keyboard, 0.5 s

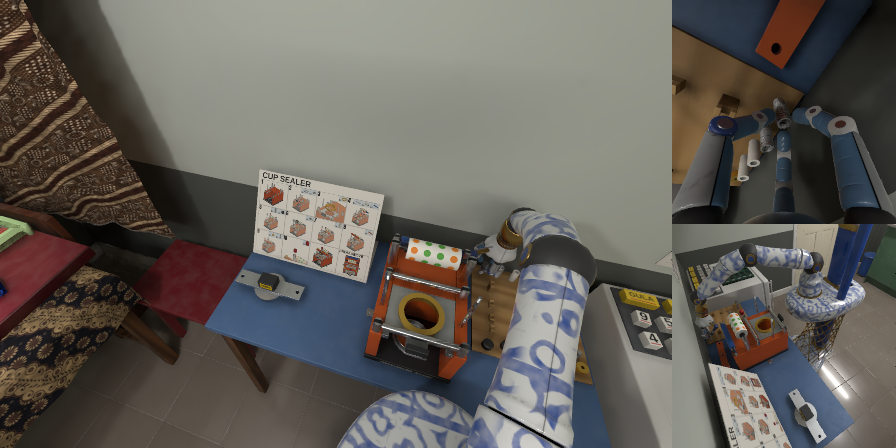R 493 783 571, 6 98 20, 29 -21 93, 25, tips 0 -20 147, 18 10 147, -18 10 147. Base. Camera 1605, 0 72 69, 100 0 0

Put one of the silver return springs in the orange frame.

> f5 w1 x24 thumb 0 5 -1 index -6 -4 -1 middle 6 -4 -2
